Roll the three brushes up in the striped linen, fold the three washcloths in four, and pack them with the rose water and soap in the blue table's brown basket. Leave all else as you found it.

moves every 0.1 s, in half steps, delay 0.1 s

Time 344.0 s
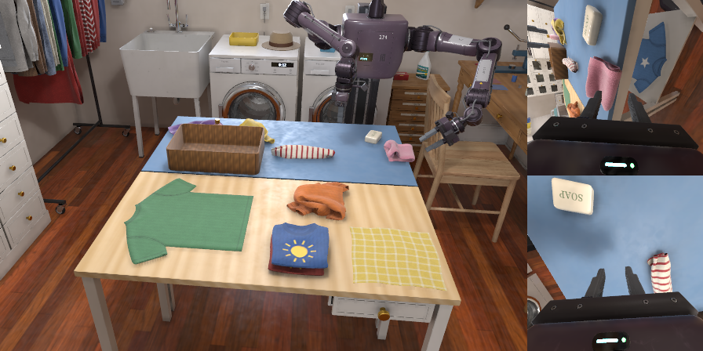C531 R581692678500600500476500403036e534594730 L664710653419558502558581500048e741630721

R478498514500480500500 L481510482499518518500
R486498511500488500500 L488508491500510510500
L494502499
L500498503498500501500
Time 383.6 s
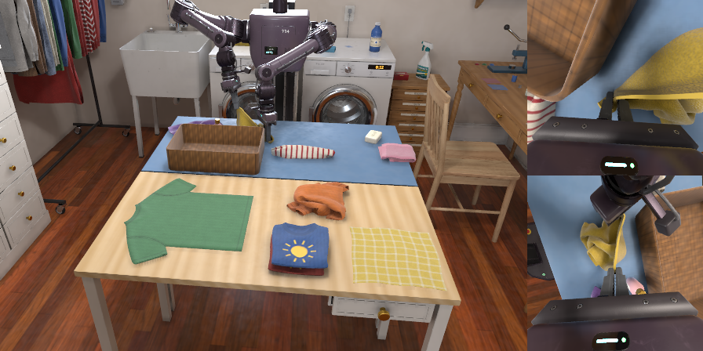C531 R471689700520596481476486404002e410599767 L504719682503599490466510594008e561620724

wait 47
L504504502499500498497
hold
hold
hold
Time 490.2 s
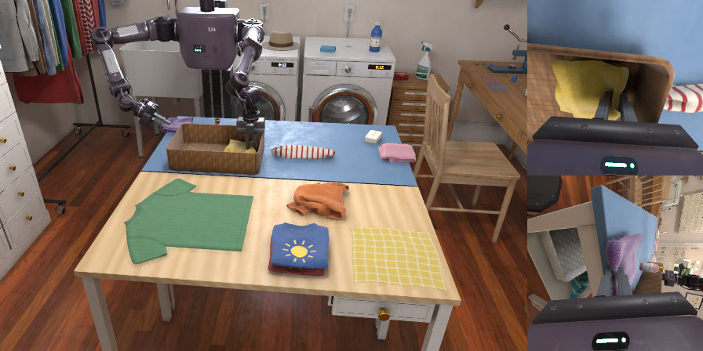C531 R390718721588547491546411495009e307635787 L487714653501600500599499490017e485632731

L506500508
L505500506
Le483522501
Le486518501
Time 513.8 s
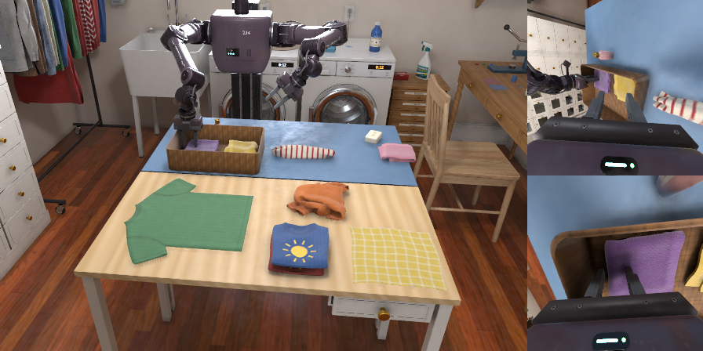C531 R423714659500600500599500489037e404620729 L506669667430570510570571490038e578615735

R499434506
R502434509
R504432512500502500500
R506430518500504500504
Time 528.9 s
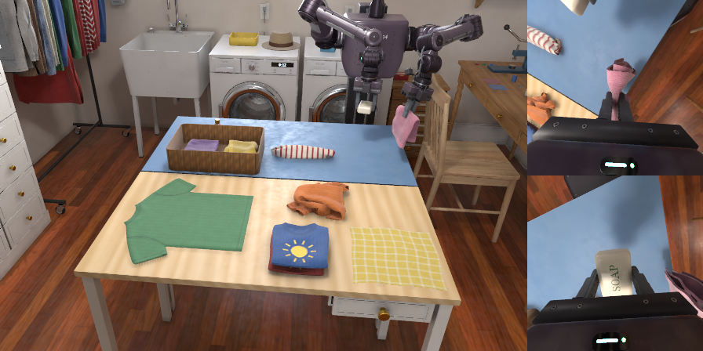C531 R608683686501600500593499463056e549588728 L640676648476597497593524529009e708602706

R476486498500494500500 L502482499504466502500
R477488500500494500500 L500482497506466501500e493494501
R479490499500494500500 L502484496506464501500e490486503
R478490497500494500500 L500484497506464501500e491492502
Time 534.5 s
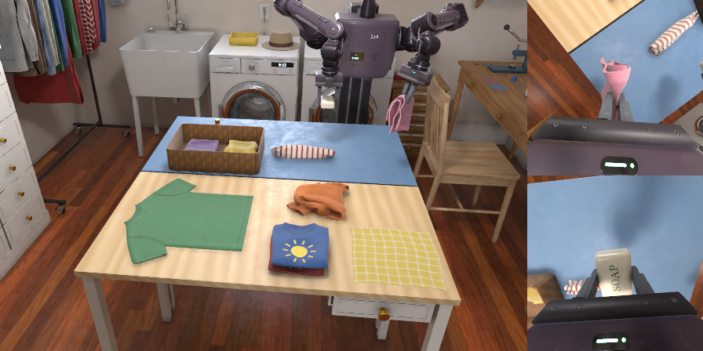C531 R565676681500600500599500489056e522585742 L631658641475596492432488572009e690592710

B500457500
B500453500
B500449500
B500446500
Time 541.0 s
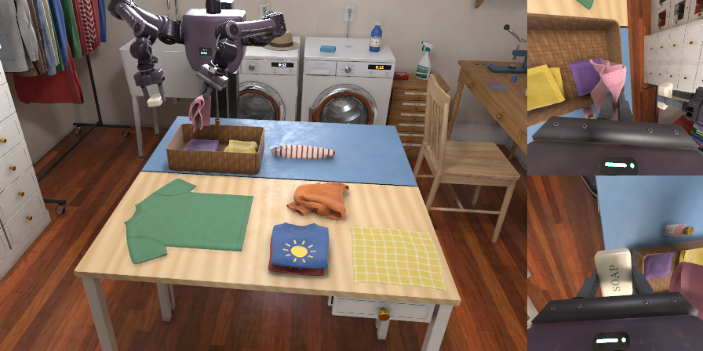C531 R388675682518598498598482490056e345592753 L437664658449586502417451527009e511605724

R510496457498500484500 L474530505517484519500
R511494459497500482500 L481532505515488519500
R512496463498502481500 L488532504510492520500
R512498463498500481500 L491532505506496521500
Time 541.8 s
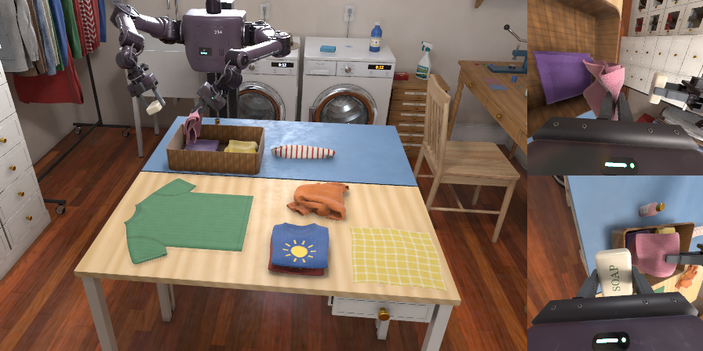C531 R392674664543590495590457491056e349601746 L429677658429570508431428507009e517625721

hold
hold
L500498503
hold
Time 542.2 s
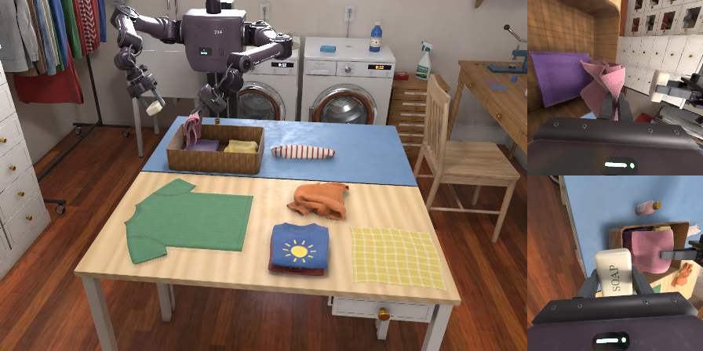C531 R392674663546588495588453491056e349602745 L429679658426567508433426507009e519626722

hold
R502500503
hold
L501498504
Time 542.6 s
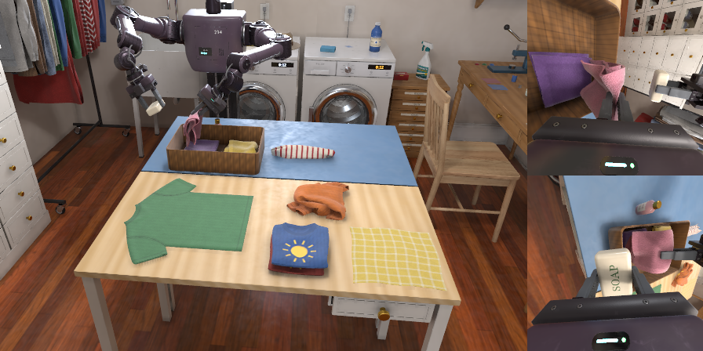C531 R392674662546588495588453491056e349602745 L429679658426567508433426507009e518626721

hold
hold
hold
L502508503500500503500
L505518504501500507500
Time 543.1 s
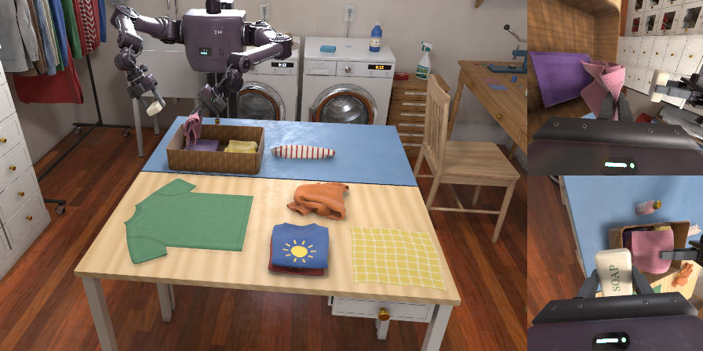C531 R393674662546588495588453491056e349602745 L429679658426567508433426507009e518626722

L508520501
L511518501501500504500
L513516500
L514516502
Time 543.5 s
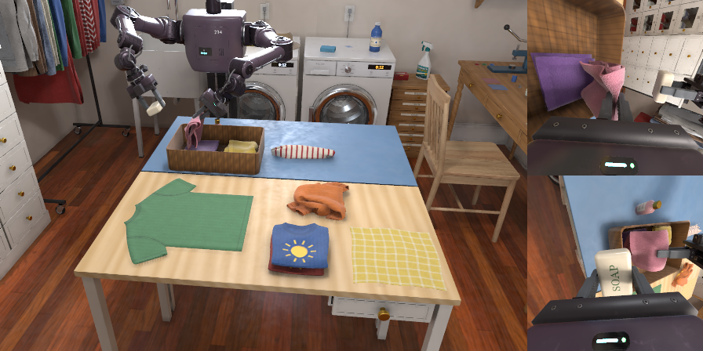C531 R393674662546588495588453491056e349602745 L430683658424565508436424507009e520629722

L517516502
L520516503500500500500
L521514501499500498500
L522512503
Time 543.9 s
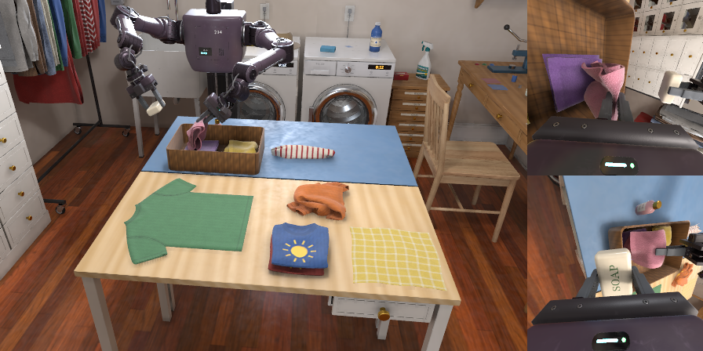C531 R393674662546588495588453491056e349602745 L434687657424565508436424507009e521631722

L524510502500500497500
L526510500500500497500
L524508502499500496500
L527508502501500494500
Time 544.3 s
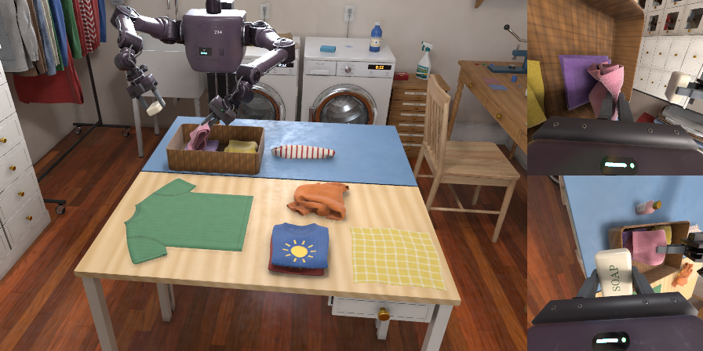C531 R393674662546588495588453491056e349602745 L439690657426566508434425507009e522631723

L526506500499500493500
L527508499499500493500
L528508501498500491500
L527508502500500490500
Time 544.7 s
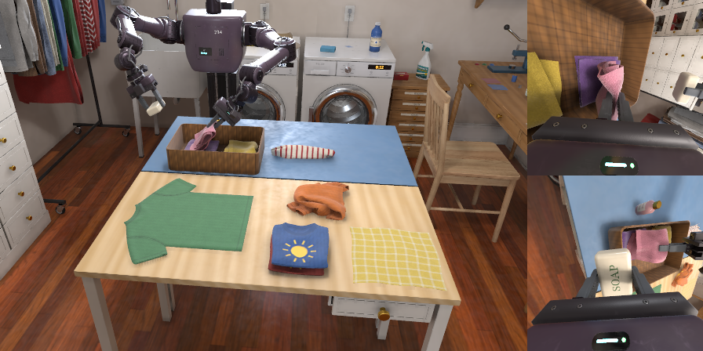C531 R393674662546588495588453491056e349602745 L445692656429570508430429507009e523629723

L525508503499500488500
L526510500497500487500
L526512500499500486500
L524510502499500483500
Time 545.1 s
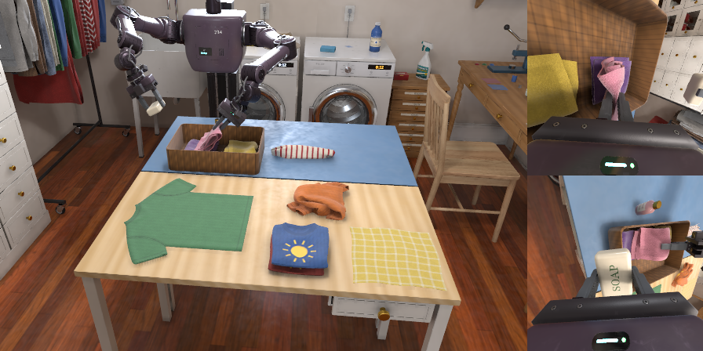C531 R393674662546588495588453491056e349602745 L451695656435576507425435508009e523627723

L524510502498500481500
L524510502498500481500
L524510502498500481500
L521508501498500481500
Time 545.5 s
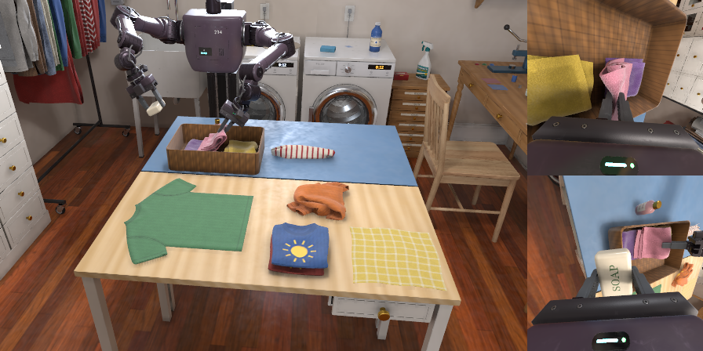C531 R393674662546588495588453491056e349602745 L456698655445584506417445509009e521625722

L520510503499500483500
L518510504498500484500
L517508502498500484500
L515508503498500484500
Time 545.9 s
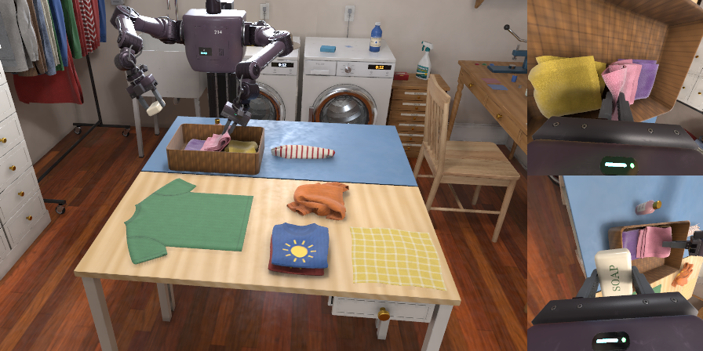C531 R393674662546588495588453491056e349602745 L461700655456590505411456510009e519622722

L515508503498500484500e478488494
L515508503499498483500
L514508502498500484500
L514508502498500484500
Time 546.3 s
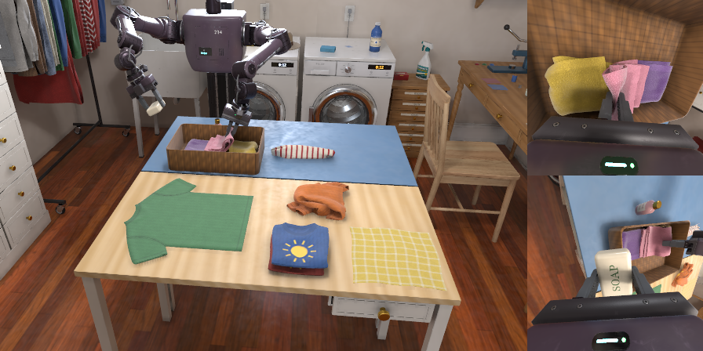C531 R393674662546588495588453491056e349602745 L464702654467594504406467510009e516620721

L514508502498500484500
L512506503498500484500
L514506502498500484500
L512506503499500486500
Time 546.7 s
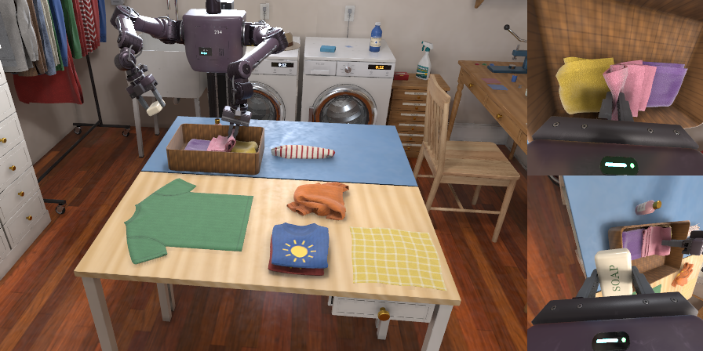C531 R393674662546588495588453491056e349602745 L467704654478598502403478510009e512619721

L512508503499500486500
L512506503499500486500
L512506503499500486500
L512506503499500486500
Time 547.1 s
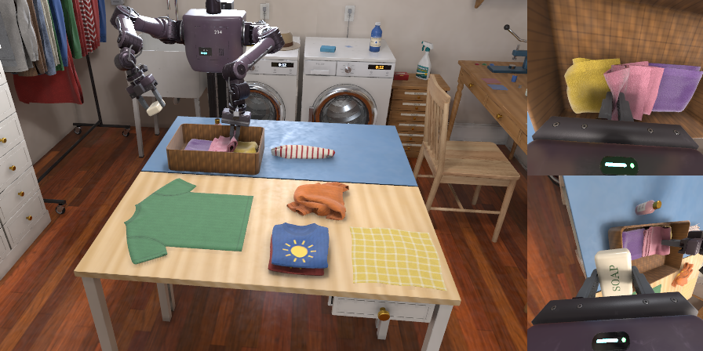C531 R393674662546588495588453491056e349602745 L469706654489599501401489511009e508618720

L511506504498500484500
L511506504497500487500
L506504505498500491500
hold
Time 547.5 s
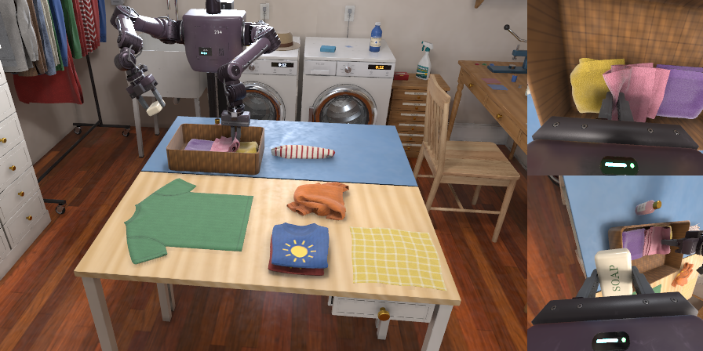C531 R392674662546588495588453491056e349602745 L471707653499600500401499511009e504618719

L502498503
hold
hold
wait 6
L504500505501500504500
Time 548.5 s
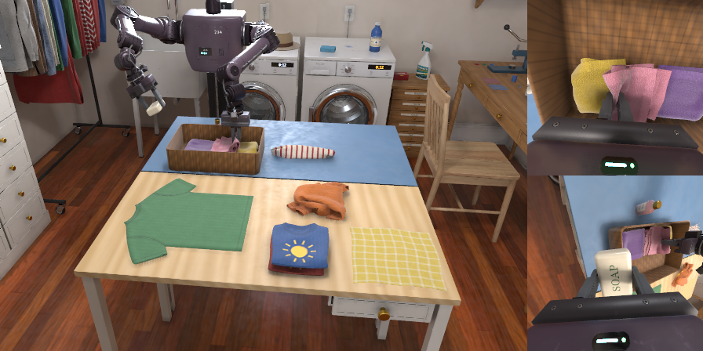C531 R392674662546588495588453491056e349602745 L472708653500600500401500511009e503618719

L504500505501500512500
L506500505501500514500
L508500504501500514500
L505500504501500514500
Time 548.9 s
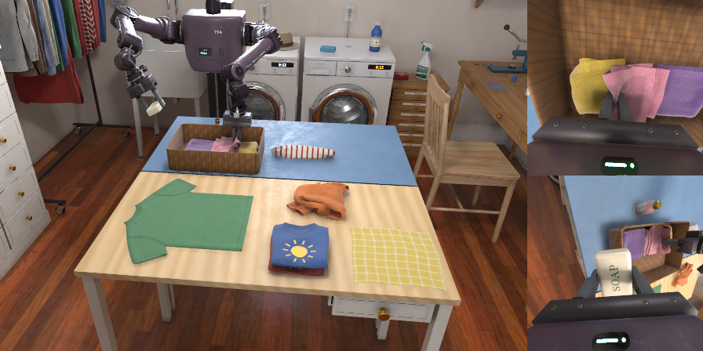C531 R392674662546588495588453491056e349602745 L472708653495600501401495511009e508619720

L505500504502500516500
L505500504502500516500
L505498504502500519504
L506498505502500522500
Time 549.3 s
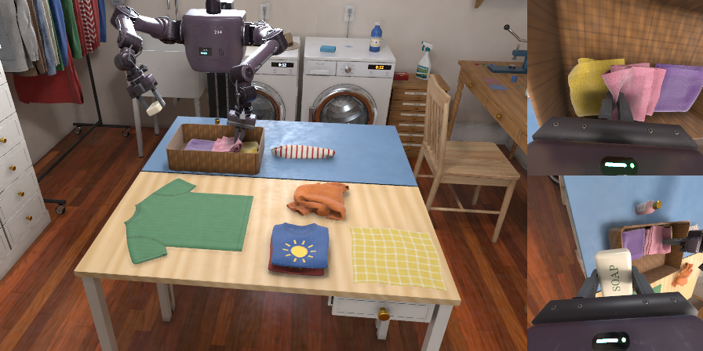C531 R392674662546588495588453491056e349602745 L473708653482598502402482510009e513621721

L508496504502500519511
L510496503501500512500
L510498503501500504510
L510496503
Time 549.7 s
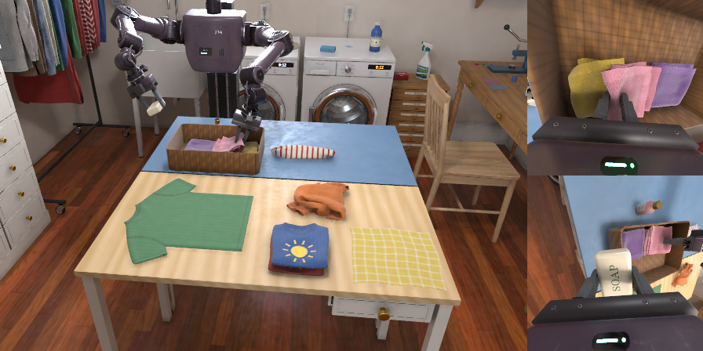C531 R393674662546588495588453491056e349602745 L475708653469595504405469510020e519623722

L511496504500500500509
L512496503
L512496503500500500503
L510494503
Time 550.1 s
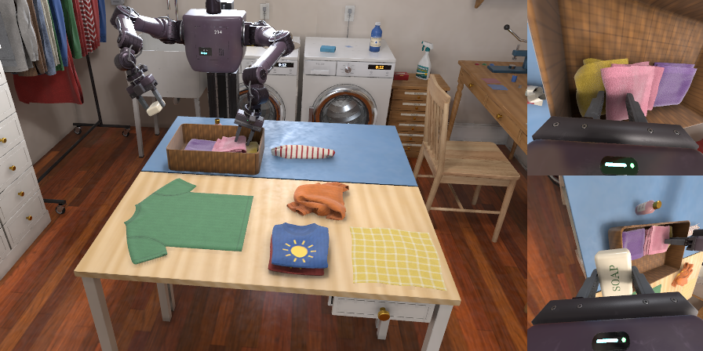C531 R393674662546588495588453491056e349602745 L477707653469595504406469510039e520623722

L508494504
L508494504499500498500
L508492504499500496500
L507490502499500496500
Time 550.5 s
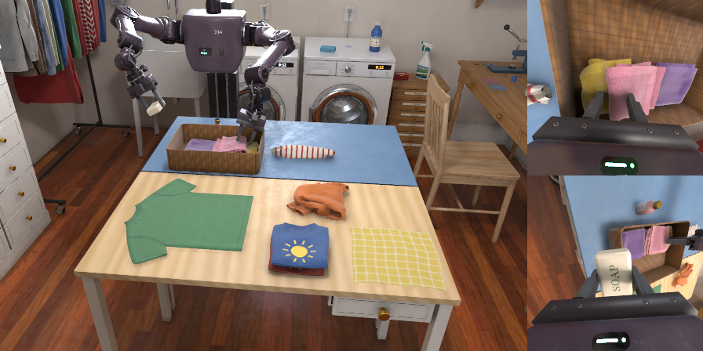C531 R393674662546588495588453491056e349602745 L479707653469595504406469510042e520622723

L504490502499500496500e484492495
Le485490497
hold
hold
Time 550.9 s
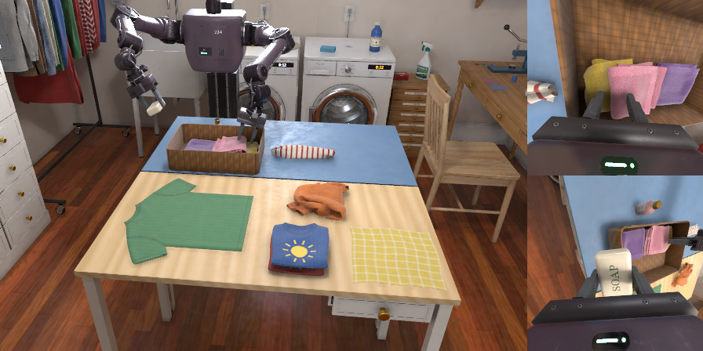C531 R393674662546588495588453491056e349602745 L480705652472596503405472510042e520620723

hold
L502474506498500491500
L506450508498500484503
L503444508498500484500
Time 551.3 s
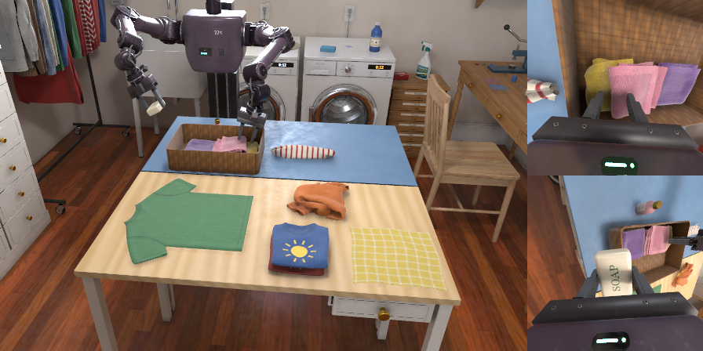C531 R393675662546588495588453491056e349602745 L481703653475597503404474510042e519618723

L502456509496502488500
L499464508497510492500
L498466507495516494503
L493466508494522495500
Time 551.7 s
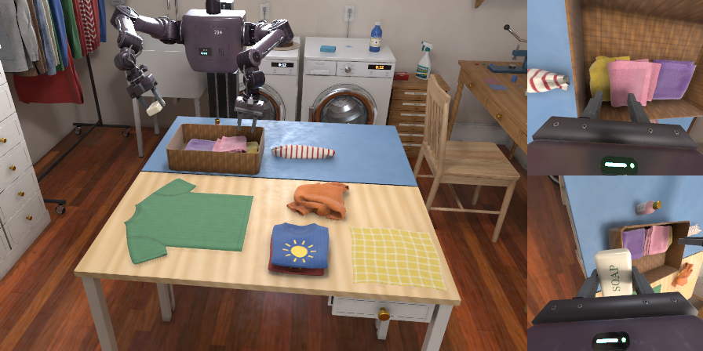C531 R392674662546588495588453491056e349602745 L481693654483599501402484514045e518611724

L492470509494528495503
L489472509494532495500
L487474510495534496503
L487476510495536496500
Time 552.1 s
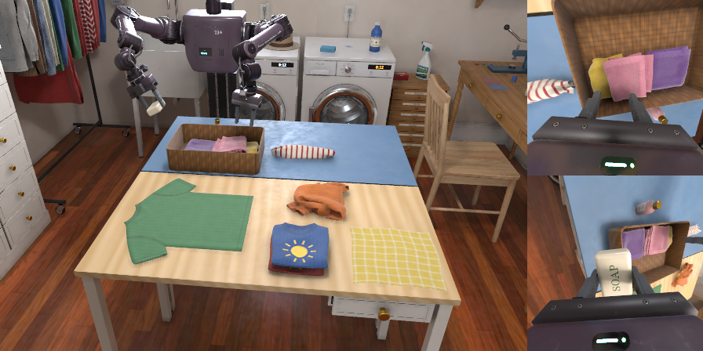C531 R393674662546588495588453491056e349602745 L480687654487599499406488531051e517606725

L488478507495536496500
L488480507495534496500
L486482508495532496505
L486484508496530498500
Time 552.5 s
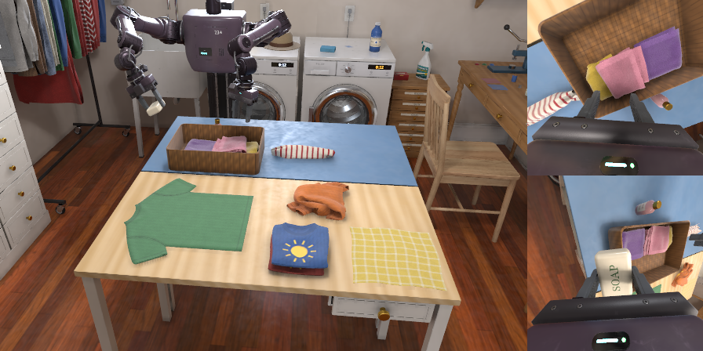C531 R393674662546588495588453491056e349602745 L476682655490599498419493558054e515602726

L486486508496530498500
L485486507495530496500e480486500
L485486507495530496505e478484502
L485486507496530498500e477488500
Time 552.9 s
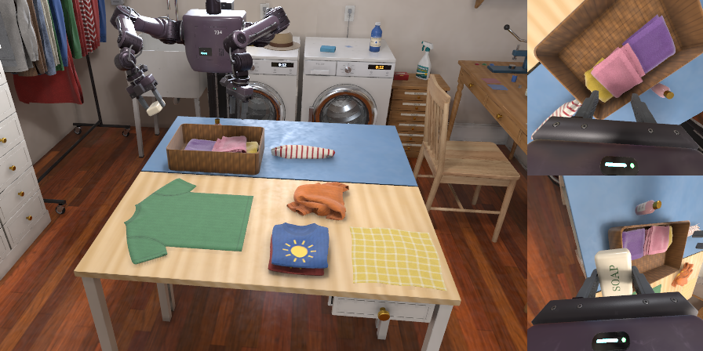C531 R393674662546588495588453491056e349602745 L473679656491600497433496574059e513599727

L485486507496530498500
L485488507498530497500
L485490507498530497504
L484490505498528497500
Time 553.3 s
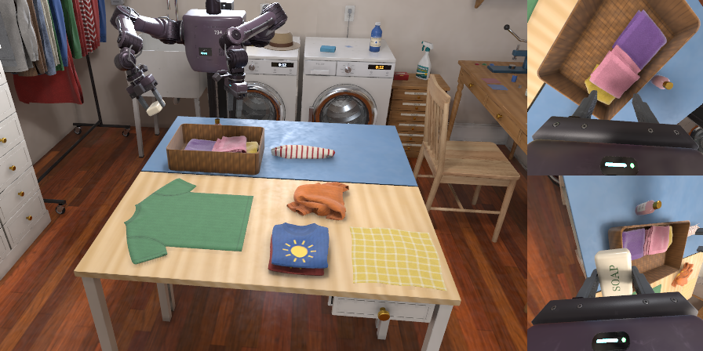C531 R393674662546588495588453491056e349602745 L470676657492600496454500589064e510596728

L484490505498528497500
L482492506496528498500
L485492507496526498505
L485492507498526497500
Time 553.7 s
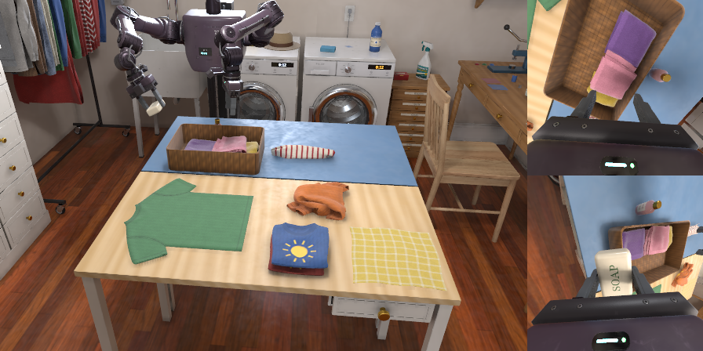C531 R392674662546588495588453491056e349602745 L466674658493600495475503597068e507594728

L484494505499526496500
L484496505499526498500
L484496505499524498504
L485498504498524497500
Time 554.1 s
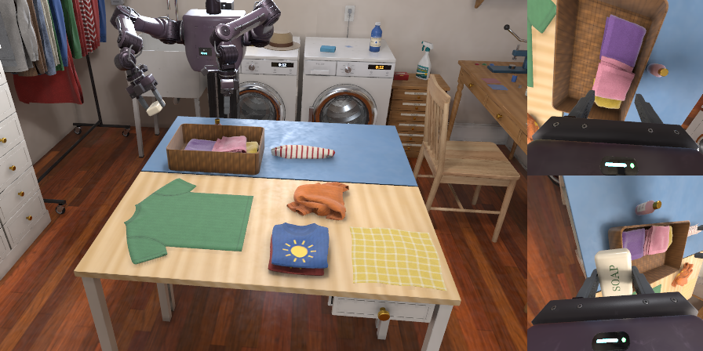C531 R392674662546588495588453491056e349602745 L462673658495600495495505600073e504592729

L485498504498522497500
L491498505499514498500
hold
hold
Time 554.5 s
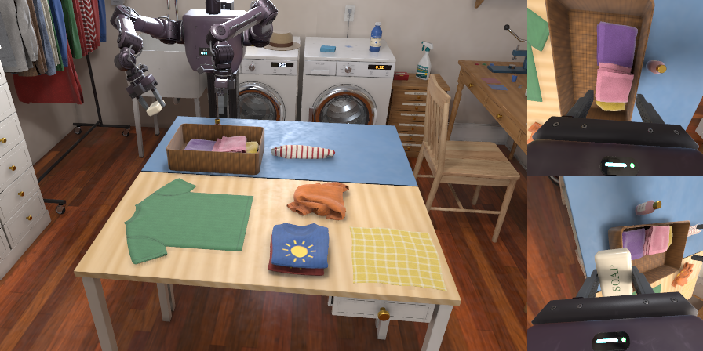C531 R392674662546588495588453491056e349602745 L459673659496600495510506599077e501591729

hold
hold
B500501500
B500508500
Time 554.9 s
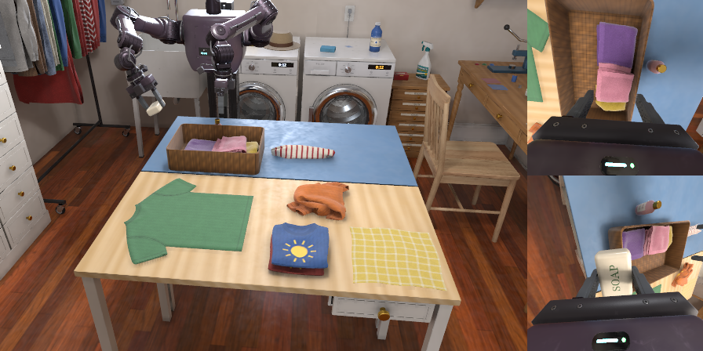C531 R392674662546588495588453491056e349602745 L459673659496600495510506599077e501591729

B500522500
B500536500
L517500502501500502500 B500548501
L514500502 B500554501
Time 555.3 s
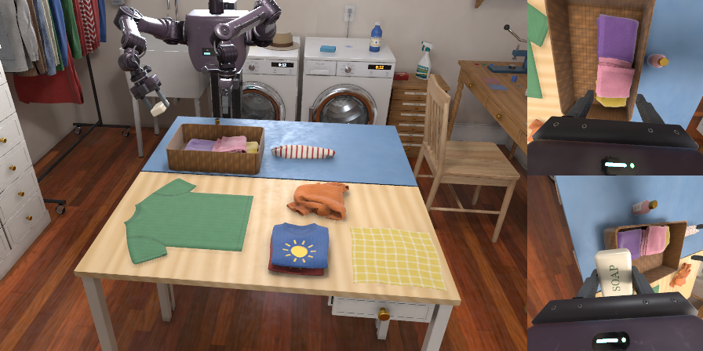C531 R397675662547588495588453491056e357602744 L463673658496600495510506599077e509591728

B500556501
B499551500
B499543500
B500531500
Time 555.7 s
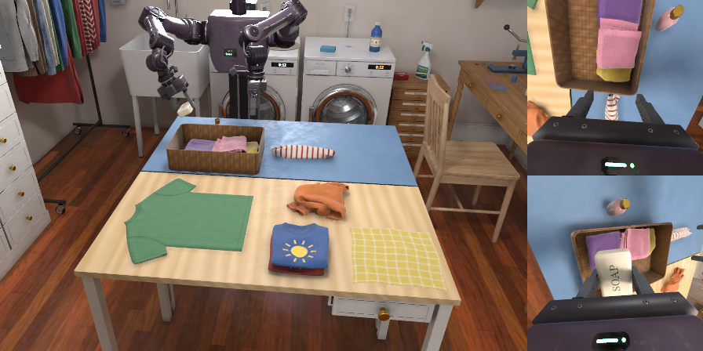C531 R423674659546589495588454491056e381602742 L490673655495600495510505599077e533591726

B501517500
hold
hold
hold
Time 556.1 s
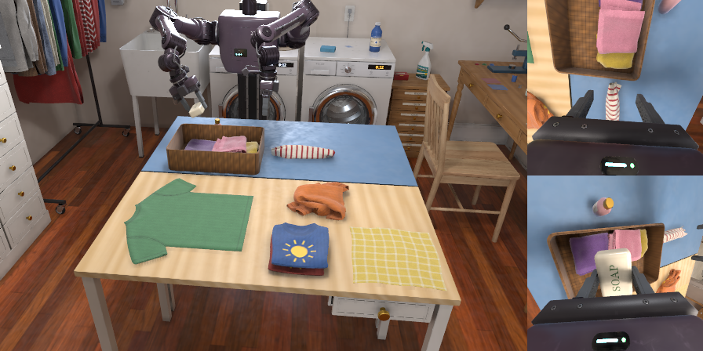C531 R435674658546589495588454491056e390602741 L501673654495600495510505599077e541592725

hold
R508496504500500500500
hold
hold
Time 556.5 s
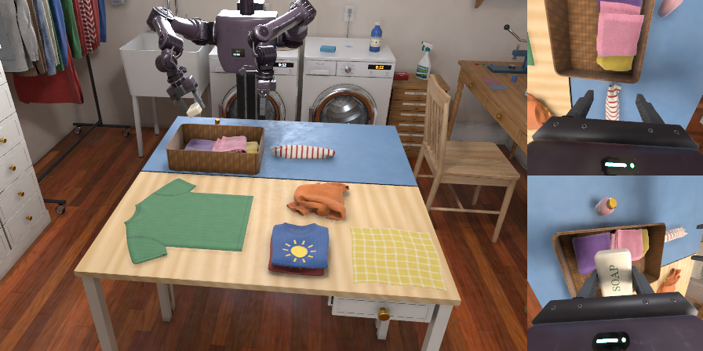C531 R433674658547588495588453491056e389602741 L499673654496600495510505599077e541591725

hold
hold
hold
R501510504500500510500
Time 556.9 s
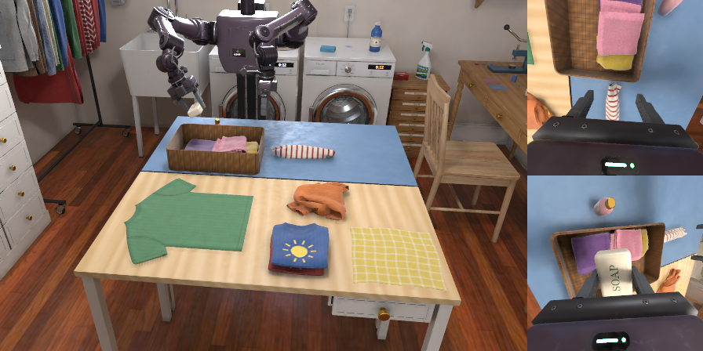C531 R434674658547588495588453491056e390603741 L500673654496600495510505599077e541591725

R501524502502500519500
R503534500502500526500
R501540502502502529500
R501550502502502532500e556514472
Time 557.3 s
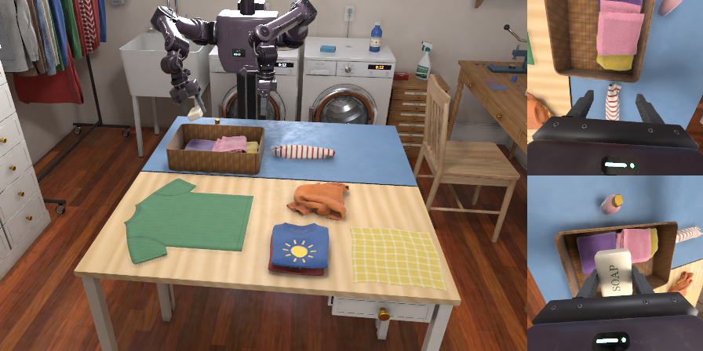C531 R433679658536593496593464491056e395602738 L500673654496600495510505599077e541591725

R500560503503500533500e565536463
R501570502503500536500e572546462
R502572503504500535500
R502568503501500524500
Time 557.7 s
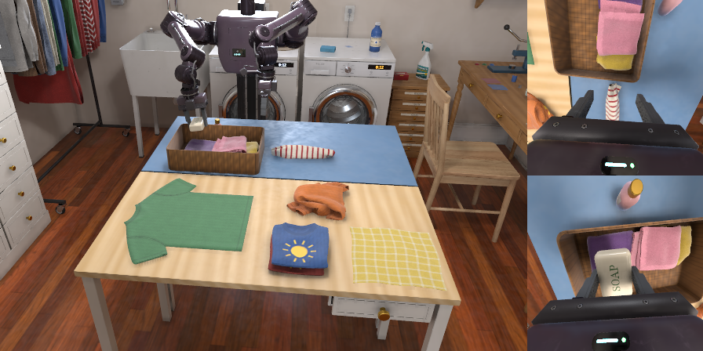C531 R433693657512599499599488489056e407607732 L500673654496600495510505599077e541592725

R501560502499500511500
R498550504500500503500e513546487
R496540505e510542490
R498524504
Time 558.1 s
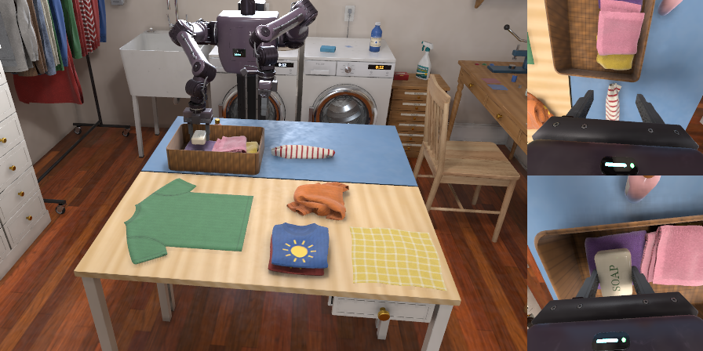C531 R434705657500600500599500489056e413615728 L500673654496600495510505599077e541591725

hold
hold
hold
hold
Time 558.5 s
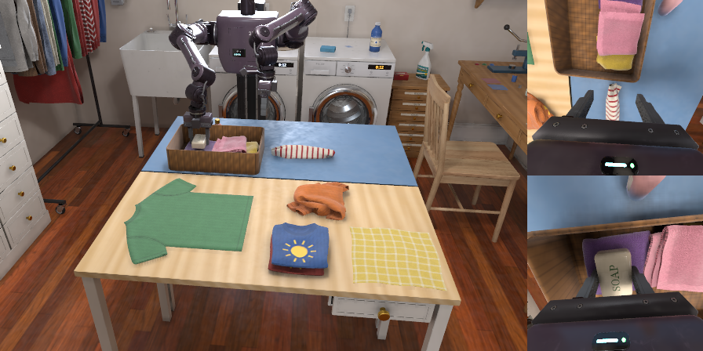C531 R434710657500600500599500489056e413617728 L500673654496600495510505599077e541592725

hold
R499498506
R498496507
hold
hold
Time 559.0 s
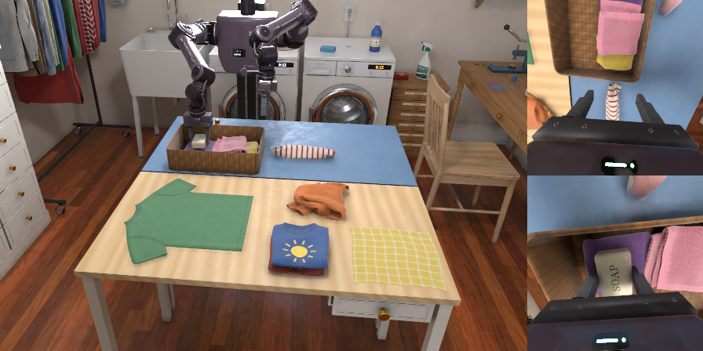C531 R433710657500600500599500489056e413617728 L500673654496600495510505599077e541592725

hold
R501500504
R501504504
R500506503
R500508503
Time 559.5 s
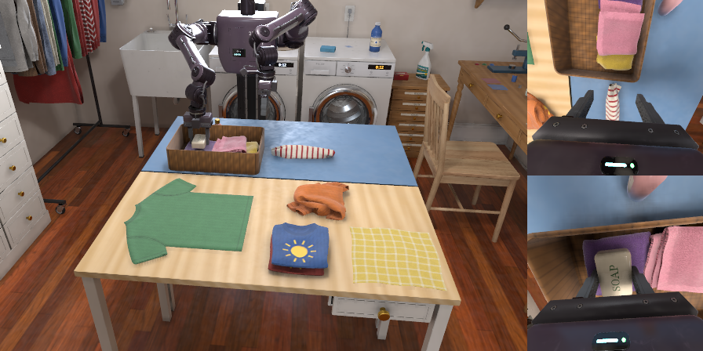C531 R434710657500600500599500489056e413617728 L500673654496600495510505599077e541592725

R501508504
R501508504
R501510504
R498510504
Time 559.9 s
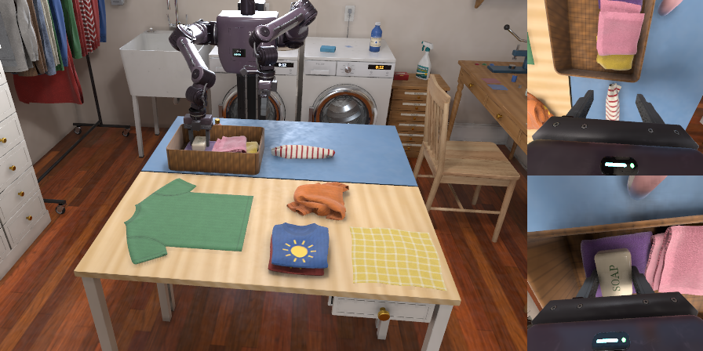C531 R434712657500600500599500489056e413619728 L500673654496600495510505599077e541592725

R498508504
R501506504
hold
R500498503
